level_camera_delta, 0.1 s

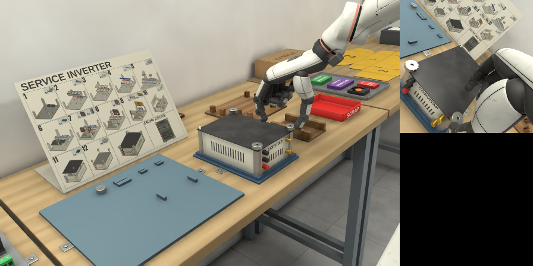R 181 406 931, -9 99 5, -90 -11 43, 46, tips 22 19 176, 22 111 175, 9 62 106, -14 57 94, -30 55 84. Base. Camera 512, -3 42 91, 100 7 0

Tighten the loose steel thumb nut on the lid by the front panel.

R503493501500500500485t501508491i502489481m500500499r500500500l500500500 B500500500
